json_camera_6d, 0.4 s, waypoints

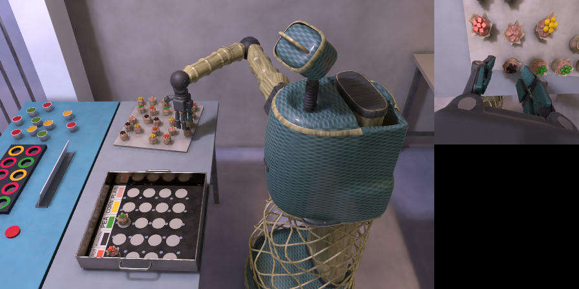R -155 -106 1913, 4 77 64, 40 -60 69, 55. Base. Camera 1261, -5 -76 -65
{"arm": {"position": [-0.155, -0.106, 1.913], "rotation": [-0.917, -0.228, 0.328, 0.397, -0.601, 0.694], "gripper": 0.055}, "base": [0.000, 0.000, 0.000]}

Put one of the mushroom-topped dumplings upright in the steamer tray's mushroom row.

{"arm": {"position": [-0.148, -0.107, 1.930], "rotation": [-0.916, -0.226, 0.330, 0.398, -0.608, 0.687], "gripper": 0.055}, "base": [0.000, 0.000, 0.000]}
